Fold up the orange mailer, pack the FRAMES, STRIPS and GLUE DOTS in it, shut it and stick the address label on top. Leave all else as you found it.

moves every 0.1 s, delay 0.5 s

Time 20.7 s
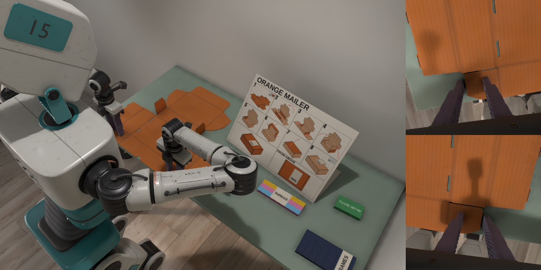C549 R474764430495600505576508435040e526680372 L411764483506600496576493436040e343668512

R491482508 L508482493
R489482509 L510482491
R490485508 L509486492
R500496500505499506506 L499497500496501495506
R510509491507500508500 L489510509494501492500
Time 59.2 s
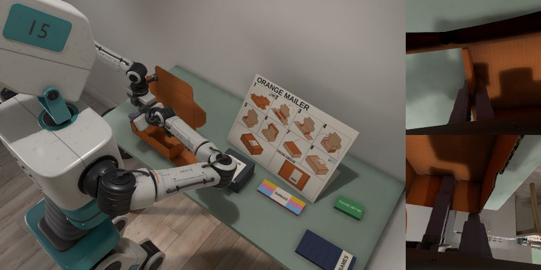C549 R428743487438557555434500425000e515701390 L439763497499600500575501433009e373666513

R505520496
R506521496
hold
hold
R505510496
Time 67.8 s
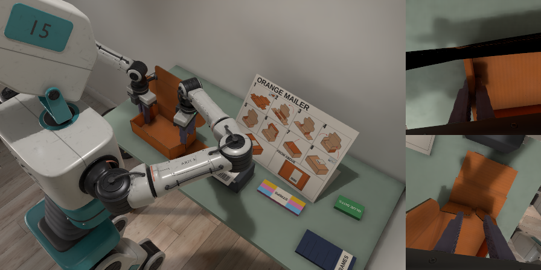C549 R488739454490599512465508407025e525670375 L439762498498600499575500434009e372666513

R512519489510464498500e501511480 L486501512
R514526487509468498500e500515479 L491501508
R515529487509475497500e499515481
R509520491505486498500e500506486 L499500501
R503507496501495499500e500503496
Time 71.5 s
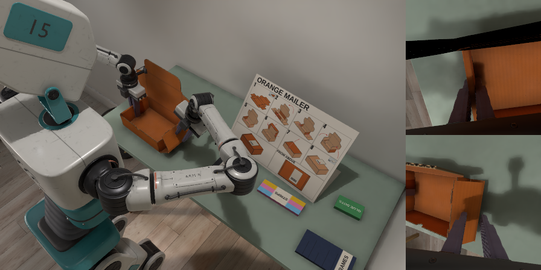C549 R478745463468590529567543440028e526681373 L428762507499600499575501434009e359666514

R488509510497500497500e494495522
R490513508495500494500
R493516505491500490500
R496518503488500488500
R497520502489500489500
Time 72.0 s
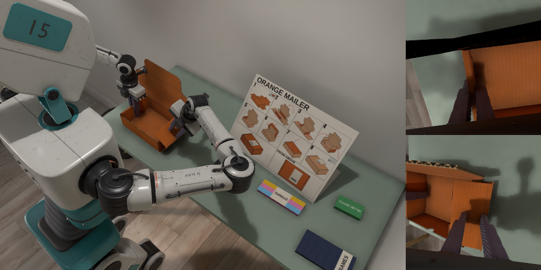C549 R472746468464588532566548442028e524683377 L427762507498600499575501434009e359666514

R499521500491499491523
R499521500493499493500
R498521501495500495500
R498523501497500497500
R500526499497499497500
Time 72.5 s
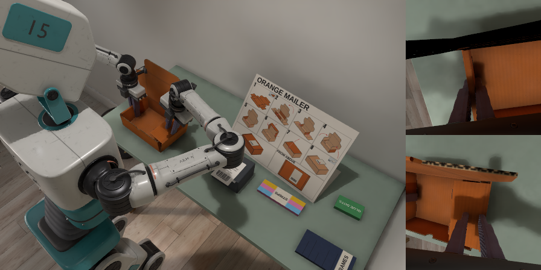C549 R469746470482597517572525435022e518676394 L427762507498600499575501434009e359666514

R497528501497499498500
R495531504496499498500
R495536503497500498500
R501502502500500501500 L501501502499500500500
hold
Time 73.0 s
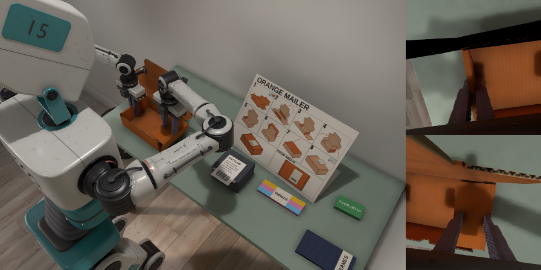C549 R468746471493599508574511434042e512673403 L427762507498600499575501434009e359666514

hold
L499501499500500501500
hold
hold
R500503499496500495500
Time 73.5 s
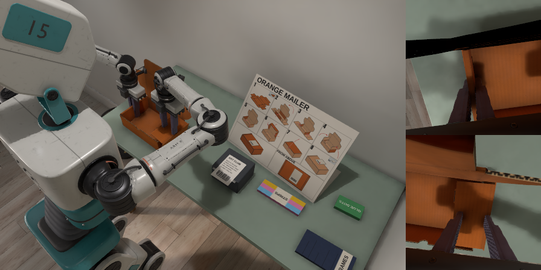C549 R468746472495600503575505434044e510672406 L428762508499600499575500434009e359667514

R500503498492500490526
R502503496 L500501500
R504504495499500500500
R504505495502500503500
R501505498503500504500
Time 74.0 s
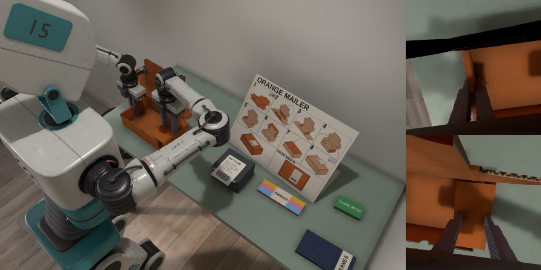C549 R468747472498600502575503434044e509671407 L427762507498600499576501435009e359667514

R500505499505500506500
R500506499507499508500
R500507499509499510500
R500507499508500511500
R501505498505500507500
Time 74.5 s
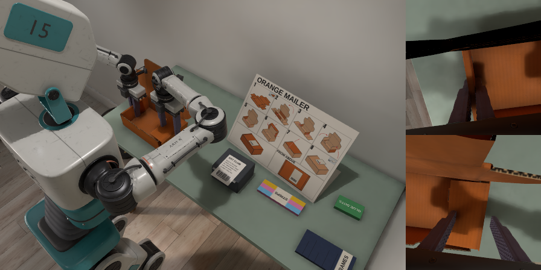C549 R469747471499600501574501433070e509671407 L427762508498600499575501434009e359667514

R501504498
hold
hold
R496502503499500500472
R492501506500500500470
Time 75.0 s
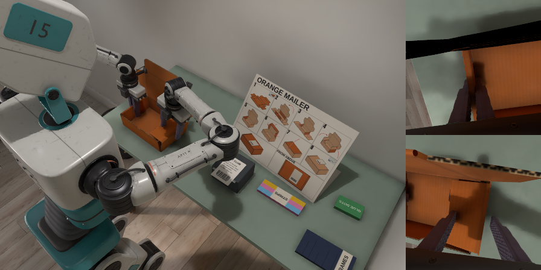C549 R469749471482597517573524436070e517677395 L428762507498600499575501434009e359667514

R493501505500500500500
hold
hold
hold
hold
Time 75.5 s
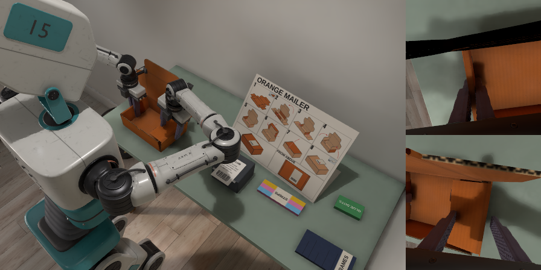C549 R467750472482597517572525436070e517678396 L428762507498600499575501434009e359667514

R500500501
R500501501498500498500
R500503501496500496500
R500505501495500494500
R500508501494500494503
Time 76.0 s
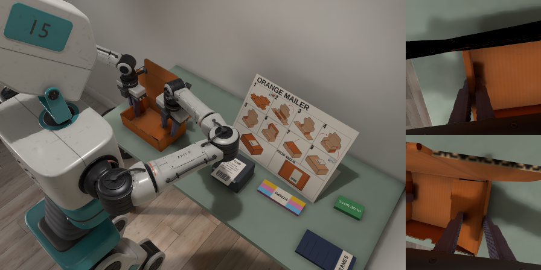C549 R466750473482597517572525436041e516678397 L427762508498600499575501434009e359667514

R500509501495500494500
R500511501496500494500
R500513500496500496500
R502514498496500496500
R504514496497500496500
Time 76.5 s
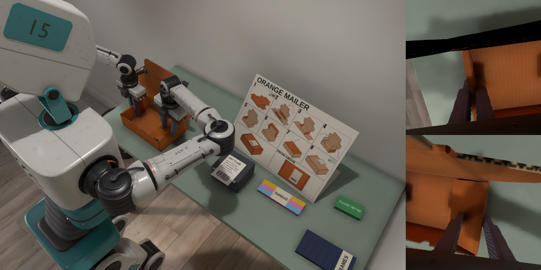C549 R467751473489599509574514434041e512676403 L427762508498600499575501434009e359667514

R505514495497500497486
R507511494
R507507494499500499460
R505503496500500499460
R504501497499501499474
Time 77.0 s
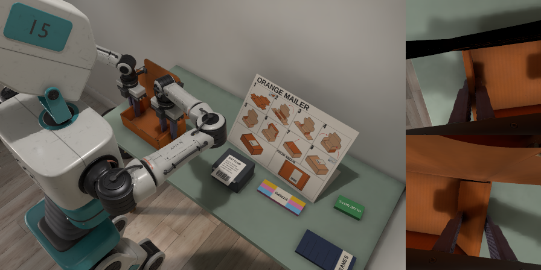C549 R467757473498600503575503434044e508677408 L428762507498600499576501434009e359667514

R503501498
R502501499
R502500499
hold
hold
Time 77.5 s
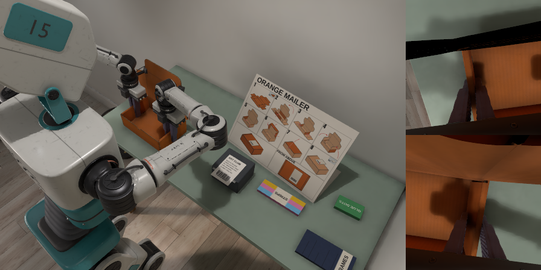C549 R469759471498600502575503434022e509678407 L428762507499600499575500434009e359667514

R501499500
hold
hold
hold
hold
